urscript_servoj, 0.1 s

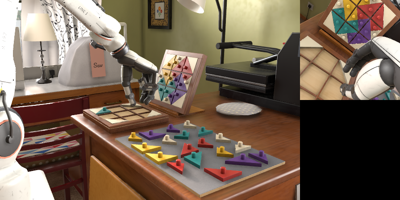R joints -41 9 108 -47 40 47, 555 355 90, 2 -1 -100, 99 15 2, 29, tips 21 41 177, 34 91 178, 9 91 178, -14 57 93, -30 55 84. Torso joints 370. Camera 89 -664 371, 44 87 -24, 89 -45 0
servoj([-0.7156, 0.1618, 1.8881, -0.8136, 0.6989, 0.8198])
rq_move(202)
set_thumb([0.021, 0.041, 0.177])
set_index([0.034, 0.091, 0.178])
set_middle([0.009, 0.091, 0.178])
set_ring([-0.014, 0.057, 0.093])
set_little([-0.030, 0.055, 0.084])
set_torso([0.370])

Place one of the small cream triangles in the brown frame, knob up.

servoj([-0.5962, 0.1689, 1.8842, -0.7317, 0.6258, 0.6947])
set_thumb([0.021, 0.042, 0.177])
set_middle([0.009, 0.092, 0.178])
